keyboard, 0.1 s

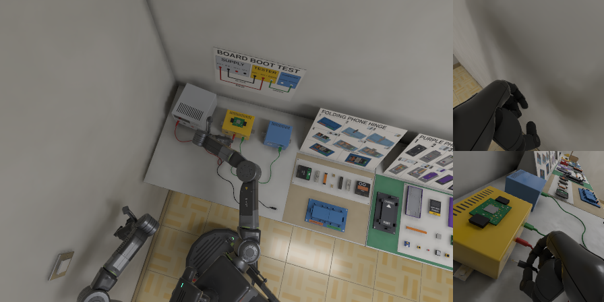R -2 1385 438, 8 95 32, 96 0 -27, 0, tips 17 35 106, 19 55 107, 7 45 63, -10 44 56, -22 42 51. L -465 1238 -15, -36 87 35, 70 1 71, 14, tips 17 -26 107, 17 -67 108, 7 -43 74, -10 -40 66, -22 -39 60. Base. Camera 1416, 0 97 26, 100 0 0

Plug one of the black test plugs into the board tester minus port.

R> w1 x1
